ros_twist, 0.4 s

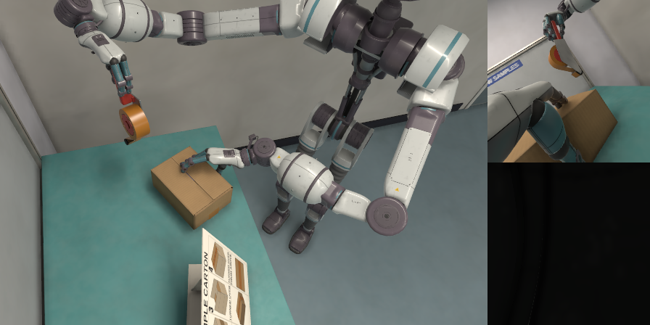R 630 -525 387, 9 34 -94, 17 92 35, 15, tips 22 39 153, 29 75 154, 5 75 155. L 540 -284 76, 43 -40 -81, -60 54 -59, 119, tips 21 14 152, 30 -132 153, 6 -130 154. Base. Camera 1120 206 1137, -54 -29 -79, -60 79 11

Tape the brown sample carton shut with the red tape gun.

right_twist: {linear: {x: -0.022, y: 0.191, z: 0.041}, angular: {x: 0.11, y: 0.03, z: 0.08}}
right_gripper: {position: 0.000}
right_thumb: {thumb_x: 0.000, thumb_y: 0.000, thumb_z: 0.000}
right_index: {index_x: 0.000, index_y: 0.000, index_z: 0.000}
right_middle: {middle_x: 0.000, middle_y: 0.000, middle_z: 0.000}
left_twist: {linear: {x: 0.000, y: 0.000, z: 0.000}, angular: {x: 0.00, y: 0.00, z: 0.00}}
left_gripper: {position: 0.110}
left_thumb: {thumb_x: 0.000, thumb_y: 0.000, thumb_z: 0.000}
left_index: {index_x: 0.000, index_y: 0.000, index_z: 0.000}
left_middle: {middle_x: 0.000, middle_y: 0.000, middle_z: 0.000}
cmd_vel: {linear: {x: 0.000, y: 0.000}, angular: {z: 0.000}}
